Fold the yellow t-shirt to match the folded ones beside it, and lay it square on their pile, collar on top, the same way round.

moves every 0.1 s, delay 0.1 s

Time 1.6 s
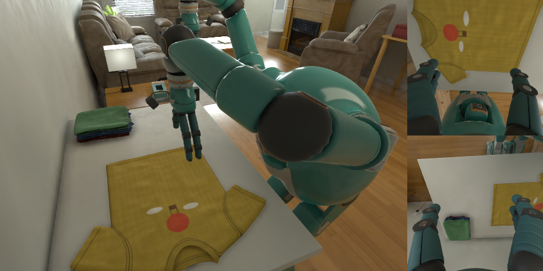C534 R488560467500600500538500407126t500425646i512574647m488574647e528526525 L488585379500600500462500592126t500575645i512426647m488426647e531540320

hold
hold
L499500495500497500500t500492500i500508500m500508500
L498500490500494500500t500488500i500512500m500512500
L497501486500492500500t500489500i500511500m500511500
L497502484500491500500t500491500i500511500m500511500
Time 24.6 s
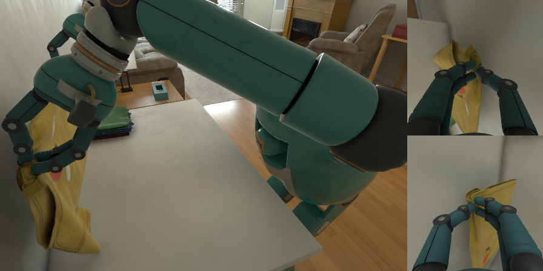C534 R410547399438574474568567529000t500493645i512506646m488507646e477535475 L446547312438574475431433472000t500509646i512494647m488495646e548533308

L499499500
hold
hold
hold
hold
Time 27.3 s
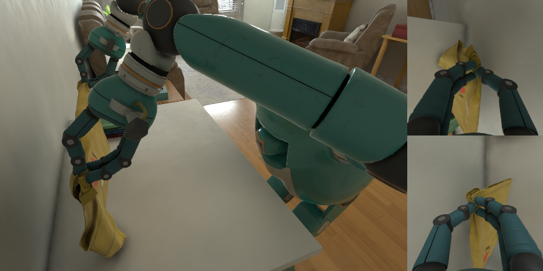C534 R424557405444579476573561530000t500493645i512506646m488507646e478536485 L460557318444579477427439470000t500509646i512494647m488495646e556535301

R513510506502500497500 L513510505502500497500
R513510505502500497500 L513510505501500497500e508499497
R513510504501500497500 L513510505501500497500
R512510505501500497500 L512510505501500497500
R512510505501500496500 L512510505501500497500
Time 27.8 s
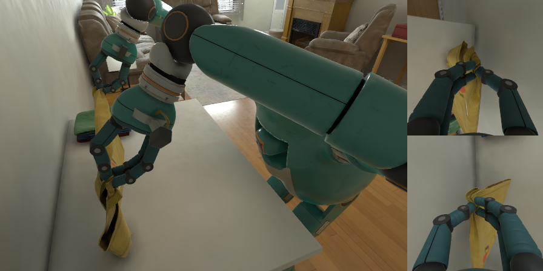C534 R431562408448583479576556532000t500493645i512506646m488507646e478537489 L467562321448583479423444468000t500509646i512494647m488495646e560535299

R512510505501500496500 L512510505502500497500
R511510505501500497500 L512510504502500497500
R511510505501500497500 L511511504501500497500
R511510505501500497500 L511511505501500497500
R510510504501500497500 L510510504501500497500
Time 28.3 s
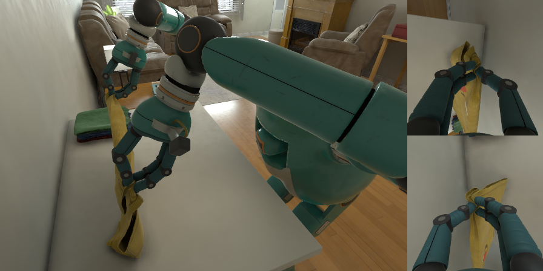C534 R438568411453586480579551533000t500493645i512506646m488507646e478538492 L474568323453586481421449467000t500509646i512494647m488495646e563537297

R510510504502500497500 L510509504501500497500
R510510504 L510509504501500497500
R509509504501500498500e502499504 L509509503501500498500
R508509503501500497500 L508509503501500498500
R508508503 L508508503501500498500
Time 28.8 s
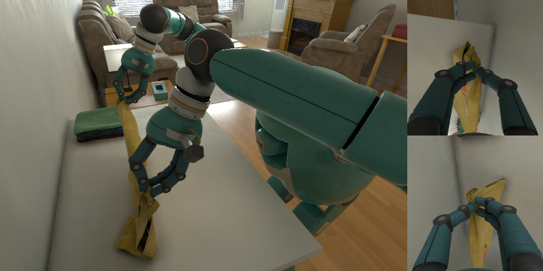C534 R443573413457588482582547534000t500493645i512506646m488507646e479539495 L479573326457588482418453466000t500509646i512494647m488495646e564538295

R507508503501500498500 L507508503501500498500
R505506503501500498500 L506507503501500498500
R503504502
L501501500
hold
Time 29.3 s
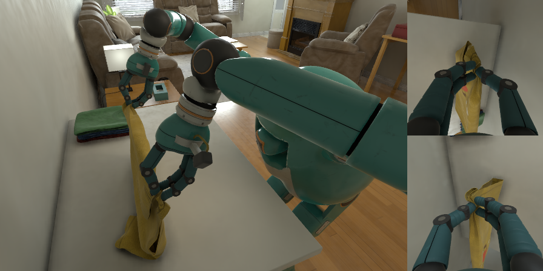C534 R446577414460590484583543535000t500493645i512506646m488507646e479540496 L482577327460590483417456466000t500509646i512494647m488495646e565539294

hold
hold
hold
hold
hold
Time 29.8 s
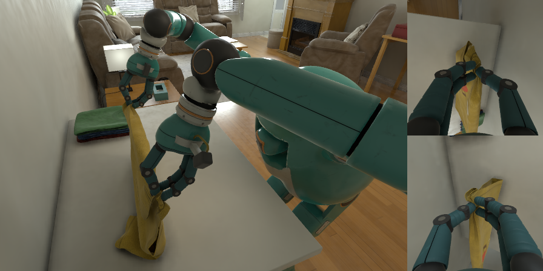C534 R446577414460590484583543535000t500493645i512506646m488507646e479540496 L483577327460590484417456466000t500509646i512494647m488495646e566539294

hold
hold
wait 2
R504502501500500499500 L503502501500500499500
R507504503 L507504503501500498500
R509506504501500498500 L509506504
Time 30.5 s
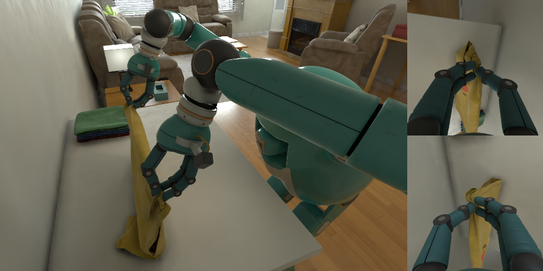C534 R448578415461590484583543535000t500493645i512506646m488507646e479540496 L483578327461590484416457466000t500509646i512494647m488495646e566539294

R509506504501501498500 L510506504501500498500
R510507504501501497500 L511507504501500497500
R511508504501500497500 L511508504501500497500
R512508505501500497500 L511508505501500497500
R512508505501500497500 L512508505501500497500e505499499
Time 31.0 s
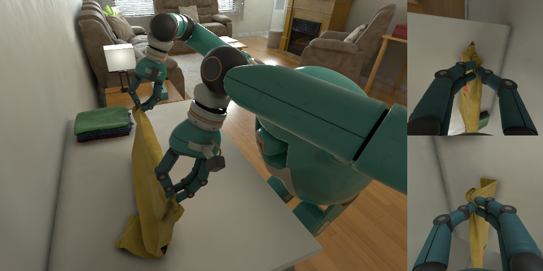C534 R453581417464592485585538535000t500493645i512506646m488507646e479541498 L489581330464592485415461465000t500509646i512494647m488495646e567540293

R512509505501500497500 L513509505502500497500e506499499
R513510506501500496500 L513510505502500497500
R514511506502500496500 L513511505501500496500
R514512505502500496500 L514512506501499496500
R513512505502500496500 L514512505502499496500
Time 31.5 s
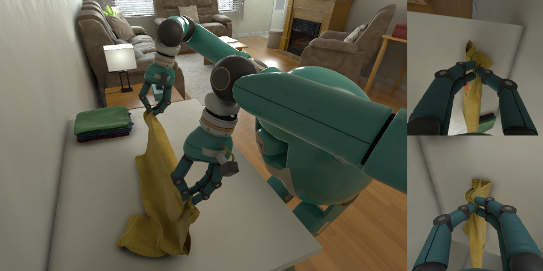C534 R460587420470595488588532536000t500493645i512506646m488507646e480542500 L496587333470595488412468464000t500509646i512494647m488495646e570540292

R514512506501500496500e502501505 L514513505502500496500
R514513506501500496500e503500505 L514513506502500496500
R514514506502500496500 L514514506502500495500
R514514506502500495500 L514514505502500495500
R514515506502500495500 L514515505502500496500
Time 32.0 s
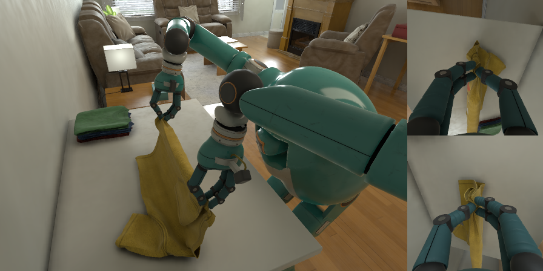C534 R468594423477597491590525537000t500493645i512506646m488507646e480543502 L504594336478597491410476463000t500509646i512494647m488495646e571542291

R514515506502500495500 L514515506502500496500
R514515506502500496500 L514515506502500495500
R514515506502500496500 L514515506502500495500
R513515505502500495500 L514515506502500496500
R513515505502500495500 L514515506502500496500e502501499
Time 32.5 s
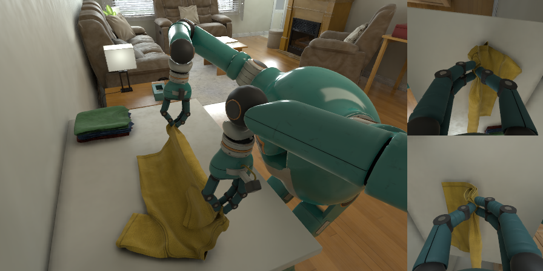C534 R476602426485599494591516538000t500493645i512506646m488507646e480545504 L512602339485599494409484462000t500509646i512494647m488495646e572545290

R514515506501500496500 L514515505502500496500
R514515506501500496500 L513514505501500496500
R514515506502500496500 L513515505501500495500
R513515505502500496500 L513515505502500496500
R512515505502500496500 L513515505502500496500
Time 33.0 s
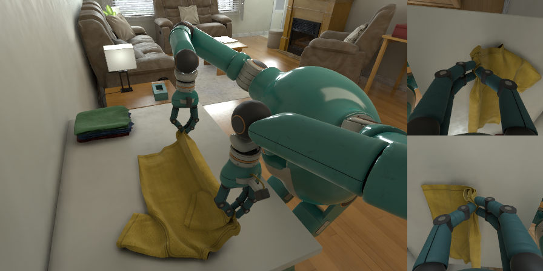C534 R483611430493600497592508538000t500493645i512506646m488507646e479548505 L519611342493600497408493462000t500508646i512494647m488495646e573546289

R513514505501500496500 L513514505502500496500
R512513505501500496500 L512513505502500496500
R512513505502500496500 L512512505501500496500
R512512505502500495500e499501499 L512512505501500496500
R511511505502500495500 L511512505502500496500
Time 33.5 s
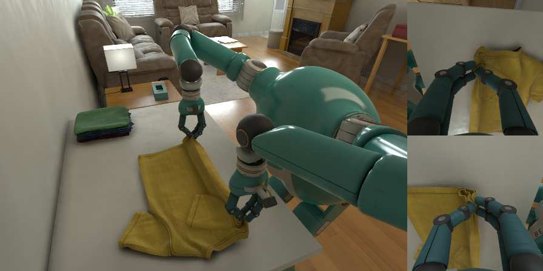C534 R490618432500600500593500538000t500493645i512507646m488507646e478550505 L526618345500600500408500462000t500508646i512494647m488495646e572549288

R511510505502500495500 L511511504502500495500
R511510504502500495500 L511510504502500495500
R510510504501500496500 L510509504502500495500
R509509504501500496500 L509509504502500496500
R508508504502500496500 L508508504502500496500
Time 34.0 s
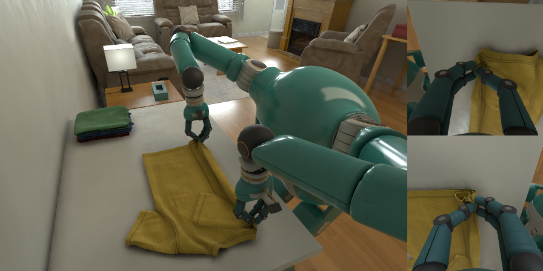C534 R496624435509599504592490538000t500493645i512507646m488507646e477552505 L532624348510599504408510462000t500508646i512493647m488495646e571551287

R508507503502500496500 L508507503502500496500
R507506503501500497500 L507506502501500497500
L504503501
R501501501 L501501501
hold
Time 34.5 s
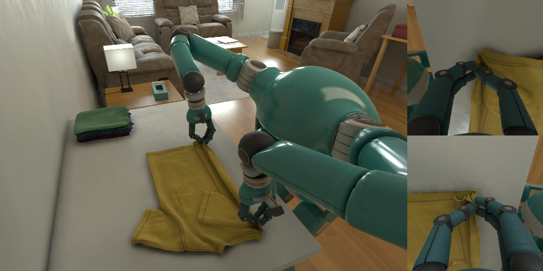C534 R499627436514599505591485538000t500494645i512507646m488507646e477554504 L535627349514599506409515462000t500508646i512493647m488495646e570552287

L500500500
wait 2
Rt500515491i500489494m500489494 Lt500482490i500513493m500511494
Rt500497498i500505499m500505499 Lt500501497i500496498m500494499
Rt500479500i500518500m500519500 Lt500519499i500480499m500479500
Rt500475502i500523501m500520501 Lt500524500i500478500m500477501
Rt500478502i500520501m500520501 Lt500522501i500479501m500479501
Rt500490500i500511500m500510500 Lt500510500i500489500m500490500
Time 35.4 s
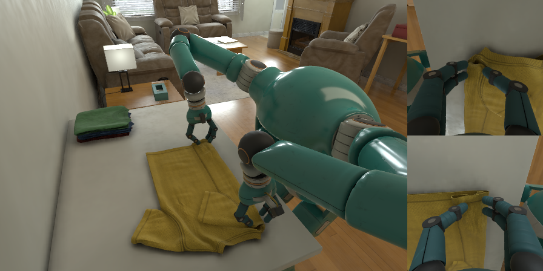C534 R499627436514599505591485538033t500474645i512524647m488524646e477554504 L535627349514599506409515462033t500526645i512476647m488476647e570552287

Rt500497500i500504500 Li500496500
Rm500501500
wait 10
R500497500 L500497500
R500493500 L500492500e503494501
R500490500 L500488500e504492502
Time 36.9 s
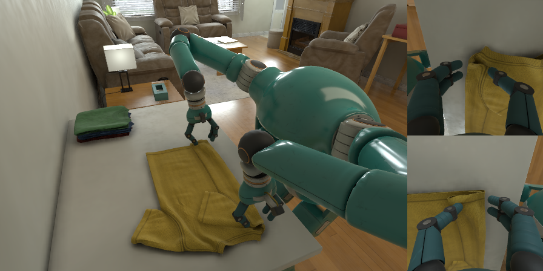C534 R499626436514599505591485538046t500468646i512531647m488531647e477553504 L535626349514599506409515462045t500532645i512469647m488470646e570552287

R500488500 L500487500
R500486500 L500486500
R500485499 L500484500
R499485499 L498483499
R497484499500500501500 L495482498500500501500
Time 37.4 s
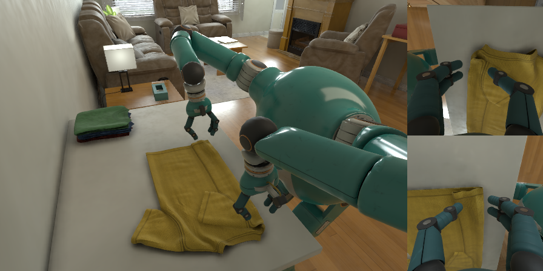C534 R499619436514599505591485538046t500468646i512531647m488531647e478551505 L535618349513599506409514462045t500532645i512469647m488470646e573549288

R494483498 L491481497499500502500
R491482497499500502500 L487481496499500503500
R487483495499500502500e503492499 L483482495499500502500
R484484494499500502500 L481483494499500502500
R483486494499500502500 L481486494499500502500
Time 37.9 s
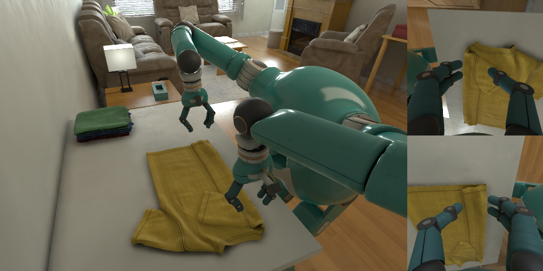C534 R494609434511599504592489538046t500468646i512531647m488531647e480548506 L529608347510599504408511462045t500532645i512469647m488470646e573546289

R482487494500500503500 L481490494499500503500
R483490494500500503500 L480493495499500503500
R483492494499500502500 L480494495499500502500e491495505
R483494494499500502500 L480495495499500502500
R483495494499500503500 L480496496499500502500
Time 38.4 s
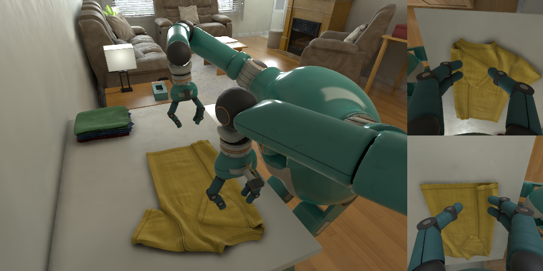C534 R485603431507600502592493538046t500468646i512531647m488531647e479546504 L518603344506600503408506462045t500532645i512469647m488470646e569544291

R483496494 L480497496499500502500
R483496494499500502500 L479497496499500502500
R483497495499500502500 L480498496499500502500
R484498495499500502500 L481498497499500502500
R485498495499500502500 L482499498
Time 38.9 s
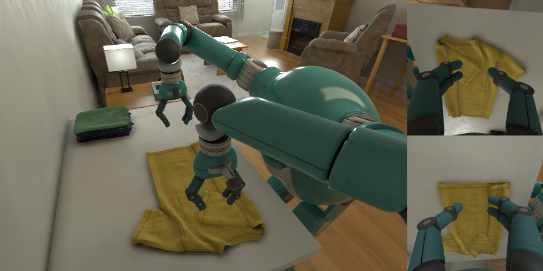C534 R476601428503600501592497538046t500468646i512531647m488531647e478546502 L507601341502600501408503462045t500532645i512469647m488470646e563544293

R486499495e499498495 L483499498499500502500
R488499496500500502500 L485500497
R490499496 L488500498
R493500498 L493500499e497497503
L497500500
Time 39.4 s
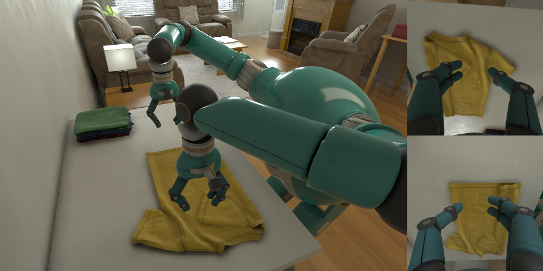C534 R469601425500600500592500538046t500468646i512531647m488531647e477546499 L499601340501600500408501462045t500532645i512469647m488470646e558544295

hold
hold
hold
B494500500
B480500500
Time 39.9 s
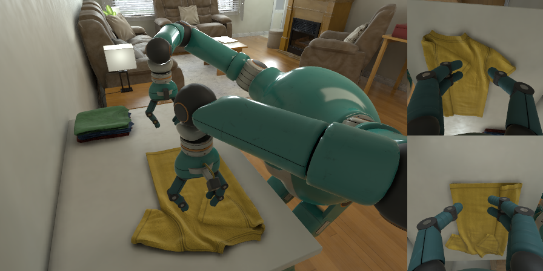C534 R469601425500600500592500538046t500468646i512531647m488531647e477546499 L498601340500600500408500462045t500532645i512469647m488470646e558543295

B465500500
B456500500
L503498501 B458500500
B471500500
L496502498500500500500 B488500500
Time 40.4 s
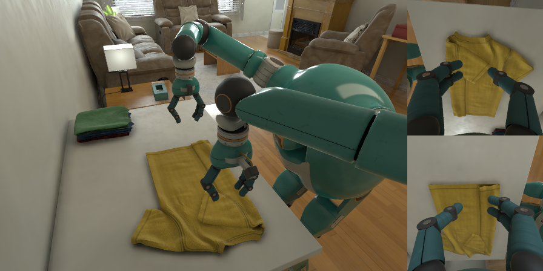C534 R487600433500600500592500538046t500468646i512531647m488531647e493546506 L517600348500600500408500462045t500532645i512469647m488470646e574543302

hold
hold
L500500500
hold
hold
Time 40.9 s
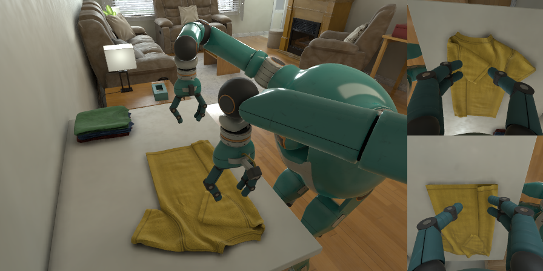C534 R487601433500600500592500538046t500468646i512531647m488531647e496546507 L517601348500600500408500462045t500532645i512469647m488470646e577543303

hold
R499500499t500501500i500499500m500499500 L498500500i500501500m500501500
R496500498t500502500i500498500 L494500499t500499500
R491500497t500510498i500493499m500493499 L488501498t500493499i500506499m500505499
R487501495t500502500i500498500m500499500 L482501497t500499500i500501500m500501500
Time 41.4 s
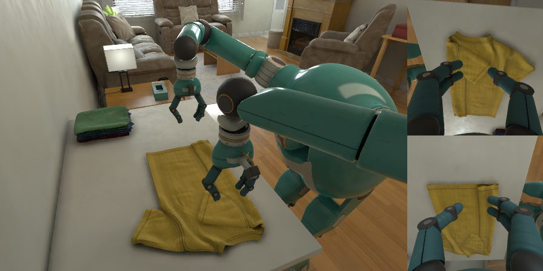C534 R486601433500600500592500538043t500470646i512530647m488530647e495546506 L515601348500600500408500462044t500532645i512470647m488470646e576543303

R484502493t500509498i500492499m500492499 L479502497t500493499i500506499m500506499
R483503493t500499500i500499500m500499500 L477503497t500501501i500499501m500500501
R482504493 L475503496
R481505492t500497501 L473504496
R480506492 L472506496t500501500i500499500m500499500
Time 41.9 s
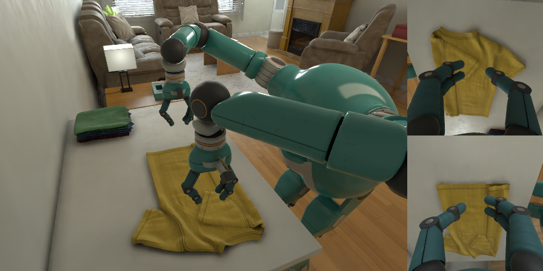C534 R477602429501600500592499538034t500474645i512525646m488525646e493548502 L503602346500600500408500462039t500529645i512472647m488473647e568545307

R481507492 L471507496
R481508492 L471507496
R481509492 L471509496
R482510493 L471510495e481506515
R484511493 L472510495
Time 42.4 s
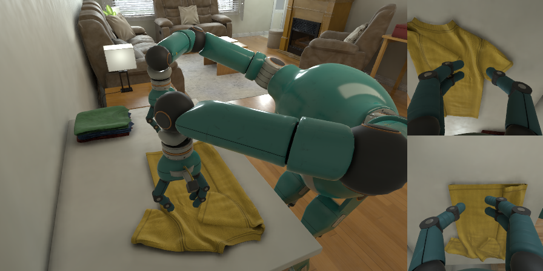C534 R467606425501600500592499538035t500473645i512525646m488525646e490551495 L488606343501600500408501462040t500529645i512472647m488472647e557549314

R485511494 L474510496
R486512494 L476513497
R487514495e497505492 L477515497
R489516495e498503493 L478516497
R490516496e497507494 L480517496
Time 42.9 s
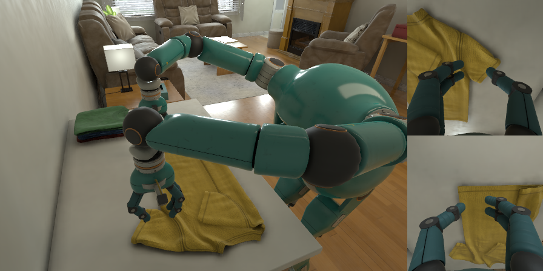C534 R459613421501600500593499538035t500473645i512525646m488525646e488554490 L474613341501600501408501462040t500529645i512472647m488472647e547555322

R491515496e497508495 L483516497
R492515497 L486516497
R494512498 L487512498
R496511499 L490512499
R498506499 L495506500
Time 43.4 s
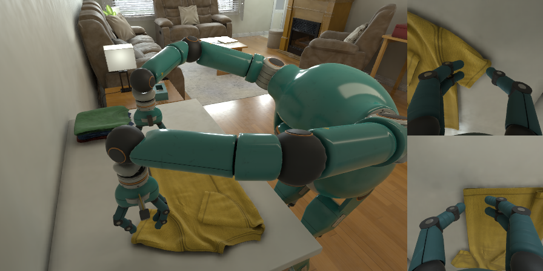C534 R455621420501600500593499538035t500473645i512525646m488526646e486558487 L465621340500600501408501462040t500529645i512472647m488472647e540562330

L499502500
L500500499
R500500500
hold
hold
hold
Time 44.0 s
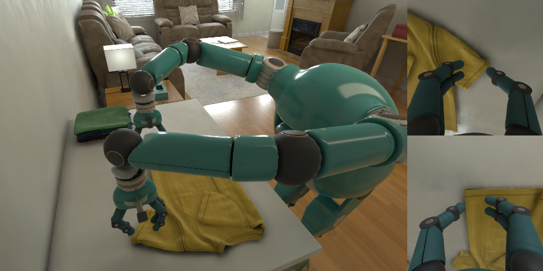C534 R455622419500600500593500538035t500473645i512525646m488526646e486559486 L465622340500600500408500462040t500529645i512472647m488472647e539563331

R501502500 L500501501
R501504500 L501504502
R501506500 L501506502
R501507500 L501507502
R501508500 L501508502
R501509500 L501509502
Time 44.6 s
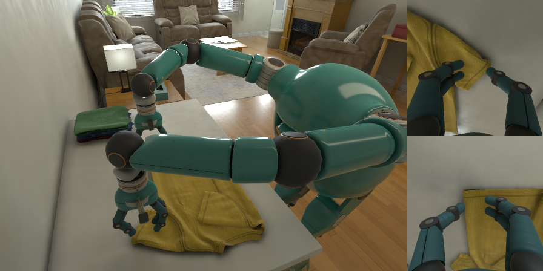C534 R455624419500600500593500538035t500473645i512525646m488526646e486560487 L465624341500600500408500462040t500529645i512472647m488472647e539564330

R501510500 L500509501
R501509500 L500509500
R500509500 L500509500
R500508500 L500509500
R500507500 L500507500
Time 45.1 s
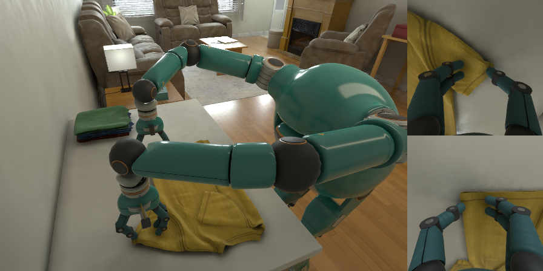C534 R455629419500600500593500538035t500473645i512525646m488526646e485562487 L465629341500600500408500462040t500529645i512472647m488472647e539566330

R500505500 L500505500
L500503500
R500502500
Ri500501501m500501501
hold
Rt500504500i500497501m500498501 Lt500496500i500504500m500504500
Ri500496500m500496500 Lt500495500i500505500m500505500
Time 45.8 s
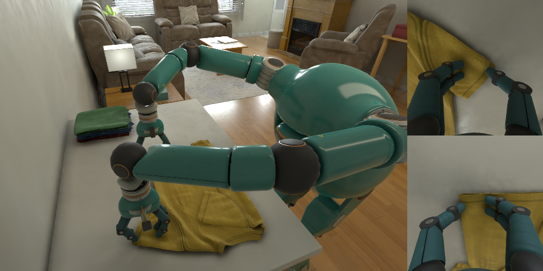C534 R455631419500600500593500538035t500473645i512525646m488525646e485563487 L465631341500600500408500462039t500529645i512472647m488472646e539567330

R501502500t500505500i500495500m500496500 L500503500i500505500
Rt500505500i500495500m500495500 L500503500t500495500i500505500m500505500
R500502501i500495500 Lt500496500i500505500m500505500
R500502501t500504500i500496500m500496500 L500503500t500496500i500505500
R500502501t500504500i500496500m500496500 Lt500496500i500505500m500505500
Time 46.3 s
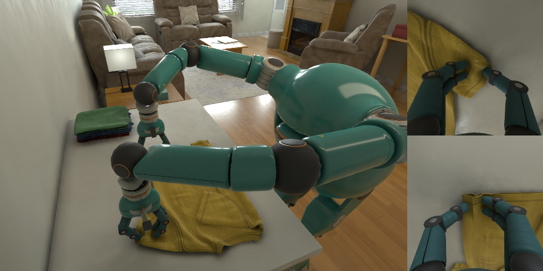C534 R456631420501600500593499538022t500480645i512519646m488520646e485563487 L465631341500600500408500462026t500522645i512479646m488479646e539567330

R500502501500500501500t500504500i500496500m500496500 L501502500t500496500i500505500m500504500
R501502501t500504500i500496500m500496500 Lt500496500i500505500m500504500
Rt500504500i500496500 Lt500496500i500505500m500504500
Rt500505500i500496500m500497500 Lt500496500i500505500m500504500
R500502501t500505500i500496501m500497501 Lt500496500i500505500m500504500
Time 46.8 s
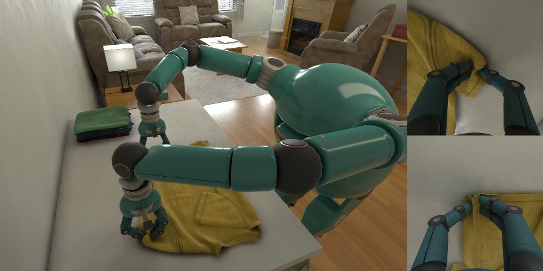C534 R457631420500600500592500538011t500486645i512514646m488515646e485562488 L466631341500600500408500462015t500517645i512485647m488484646e539567329

R501502501t500505500i500496501m500497501 L500502500t500496500i500505500m500504500
R501502501t500505500i500496500m500497500 L501502500t500496500i500505500m500504500
R501502501t500505500i500495500m500496500 Lt500496500i500505500m500504500
Rt500505500i500495500m500496500 Lt500496500i500505500m500504500
R500502500t500506500i500495500m500496501 Lt500496500i500505500m500504500
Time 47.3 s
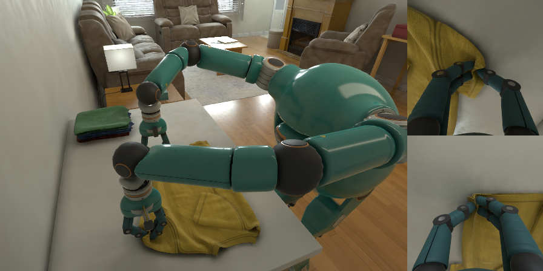C534 R458631420500600500593500538000t500492646i512509647m488510646e485562488 L466631341500600500408500462004t500511645i512491647m488490646e539566329

Rt500506499i500497499m500495500 Lt500496500i500505500m500505500
Rt500501499i500499499m500494500 L500503500t500496500i500506500m500505500
R500503500m500493499 Lt500495500i500506499m500505500
Rt500508497i500494498m500495498 L500503500t500499500i500502499m500506500
Rt500517492i500488495m500490495 Lt500499499m500507499
Rt500525487i500483492m500484492 Lt500490495i500510496m500507496
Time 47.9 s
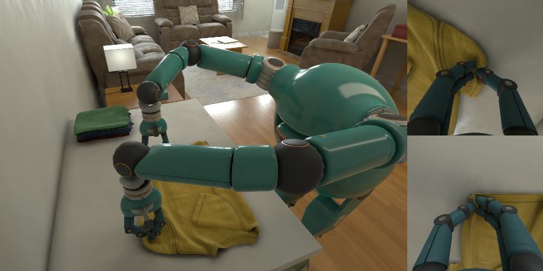C534 R458631420500600500592500538000t500492647i512508647m488507647e485562488 L466630341500600500408500462000t500510647i512494648m488494648e539566329

R500502501t500525485i500481491m500483491 L500502500t500481491i500516493m500513493
R500501501 L500499500499500500500t500475487i500521490m500518490
R500499500500500500500i500482491m500483491 L500496500
R500498500 L501493500t500476487
R500497500500500501500 L502491501500500501500
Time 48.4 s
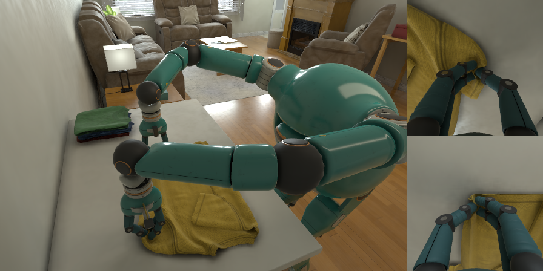C534 R458630420500600500592500538000t500495646i512507647m488507647e485562489 L466630341500600499408500462000t500508646i512495647m488495647e539566329

R500496500 L502491501
R501496500499500501500 L502490501500500501500
R501496501499500501500 L503489502500500501500
R500496501 L504488502
R500495500500500502500 L505487501499500501500
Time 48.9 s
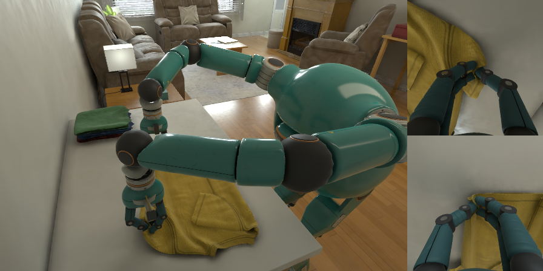C534 R458628421498600499592502538000t500495646i512507647m488507647e486561490 L468624342498600499408498462000t500508646i512495648m488496647e541562327

R501495500499500503500 L507486503499500502500
R502495501498500504500 L509484504499500503500
R503495501498500504500 L511483504499500503500m500517491
R503495501498500504500 L513483505499500503500
R503495501498500504500 L515484506499500503500
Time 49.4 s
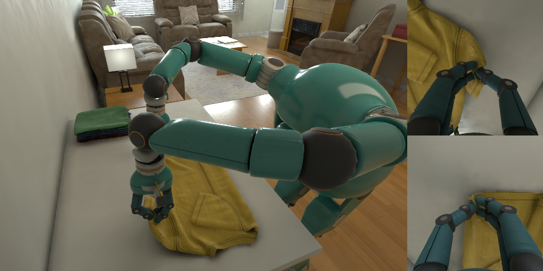C534 R459626421492600497592509538000t500495646i512507647m488507647e487559492 L472616344493600497408493462000t500508646i512495647m488495647e546556322

R504496502498500504500 L517485507499500503500
R504497502498500505500 L518487508499500504500e516484490
R504497502498500507500e504494509 L519490508498500505500
R504497502497500508500e505493511 L521492508498500505500
R505497502496500508500 L522492508498500505500
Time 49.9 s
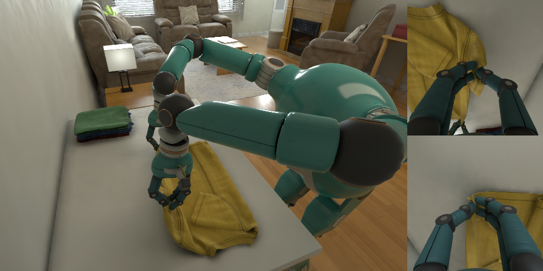C534 R460623422481598493591521537000t500495646i512507647m488507647e488557497 L482608348485599494409484462000t500508646i512495647m488496647e555548316

R506500503497500507500 L522495509498500505500
R505499502497500507500 L521496509498500505500
R505500502497500507500 L521500509498500505500
R505501502497500507500 L521502509498500505500
R505501502498500507500 L520505508498500504500
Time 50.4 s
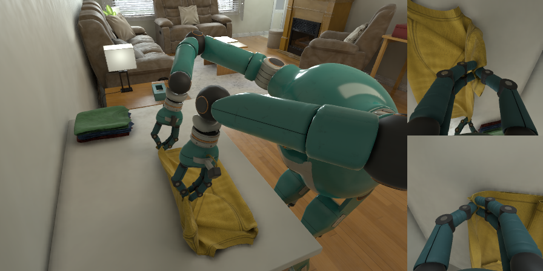C534 R463623423468594487587535535000t500495646i512507647m488507647e491556503 L493607353475596490411473463000t500508646i512495647m488496647e564544311

R505501502497500507500 L519507508499500504500
R505502502497500506500 L518508507499501504500
R505502502498500506500 L517509507498500504500
R505501502498500506500 L516510507498500503500
R504501502498500505500 L515510506499500503500
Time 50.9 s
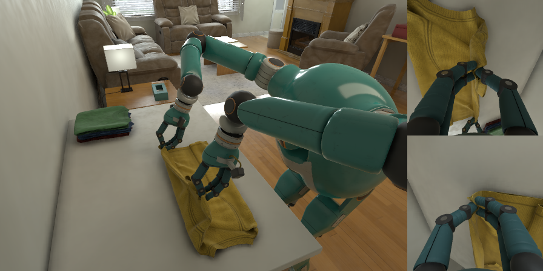C534 R465624424456588482581547534000t500495646i512507647m488507647e492557506 L503611357467593486414465464000t500508646i512495647m488496647e568543308

R504502501498499504500 L514510506499500502500
R504502501498499504500 L513510505499500502500
R503502501498500504500 L511511505e501499499
R503502501498501503500 L510512504500500502500
R503503501499500503500 L510511504499500502500
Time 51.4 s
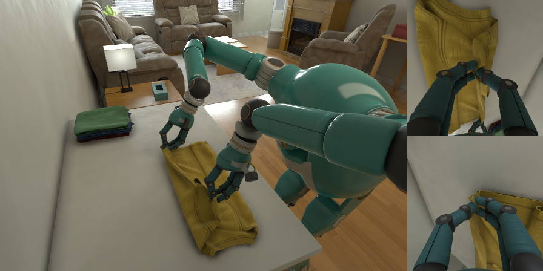C534 R467624424449584479577555532000t500495646i512507647m488507647e492558509 L510617359463592485415460465000t500508646i512495647m488496647e569544307

R503503502499500503500 L509511504
R503502501499500503500e501497501 L508511503500500501500
R502502501499500502500e501497499 L507511503500500501500
R502502500499500502500e500500501 L506509502500500501500
R502501501499500502500e500502501 L505508502499500501500
